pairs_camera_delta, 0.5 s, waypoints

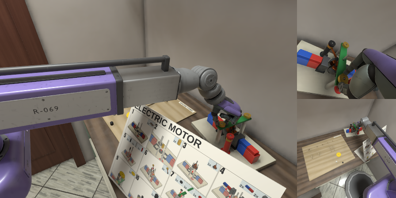R 277 88 652, 3 82 57, 100 -5 2, 3, tips 14 29 122, 16 62 122, 7 32 72, -8 28 65, -17 31 57. Base. Camera 584, -3 -82 -57

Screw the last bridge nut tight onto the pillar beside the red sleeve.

position x=+0 y=+0 z=+0 rotation rx=+0.6 ry=+23.3 rz=+16.0 grip=-3 thumb thumb_x=+5 thumb_y=+27 thumb_z=-11 index index_x=+5 index_y=-27 index_z=-10 middle middle_x=+0 middle_y=+1 middle_z=-1 ring ring_x=-1 ring_y=+1 ring_z=-2 little little_x=+1 little_y=+0 little_z=+1 | base forward=+0 left=+0 turn_left=+0.0
